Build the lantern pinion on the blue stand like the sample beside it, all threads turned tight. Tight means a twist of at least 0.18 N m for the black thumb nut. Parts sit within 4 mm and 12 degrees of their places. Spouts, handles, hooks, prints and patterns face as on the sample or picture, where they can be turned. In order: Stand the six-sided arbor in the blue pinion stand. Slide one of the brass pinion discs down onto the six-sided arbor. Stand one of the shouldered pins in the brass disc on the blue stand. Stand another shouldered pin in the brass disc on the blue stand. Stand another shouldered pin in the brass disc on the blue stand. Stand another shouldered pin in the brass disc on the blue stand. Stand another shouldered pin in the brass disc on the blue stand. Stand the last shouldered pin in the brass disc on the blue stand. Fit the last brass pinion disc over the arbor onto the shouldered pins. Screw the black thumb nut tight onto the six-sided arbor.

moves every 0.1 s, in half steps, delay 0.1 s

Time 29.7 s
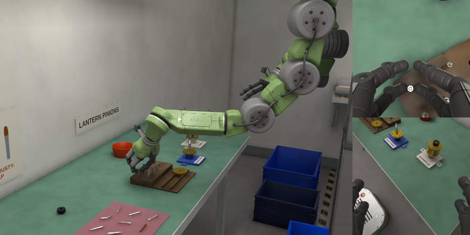C516 R591601680433568471454492588126t518426647i518574647m482574647r482426647e636561622 L468639573465581547581500559003t518508646i518490646m482488646r482510647e566581540

L501484498t500502500i500500501m500502500r500500501
L503468500
L502446501
L503428502500498500500m500502500r500499499
L510420513500496500500m500503500r500498499
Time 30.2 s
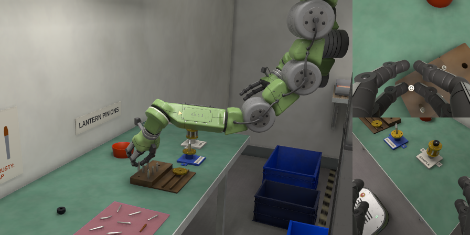C516 R591601680433568471454492588126t518426647i518574647m482574647r482426647e636561622 L467629573465581547580500560004t518510646i518490647m482489647r482511648e567580540

L524428528500494500500
L542450551500488500500r500498499
L556472572500482500500
L565488583500478500500r500497499
L567494587500478500500m500503499
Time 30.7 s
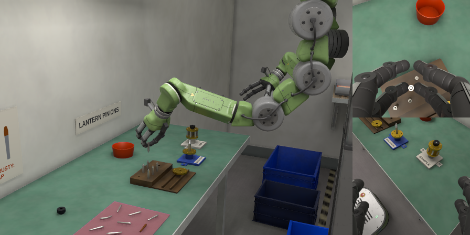C516 R591601680433568471454492588126t518426647i518574647m482574647r482426647e636561622 L480617590458581541570500571004t518510646i518490647m482489647r482511647e578580544

L569498589500478500500
L570500587503478500500
L568500586503476500500r500496498
L568500586500476500500
L568498586500478500500
